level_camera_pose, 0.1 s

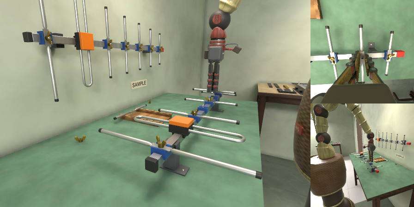R 262 127 755, 1 100 6, 48 -5 87, 13. Base. Camera 246, 0 26 97, 100 0 0
R566532439501600506548495587013 B500500500

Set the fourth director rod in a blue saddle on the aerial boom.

R566533439502600506549494587009
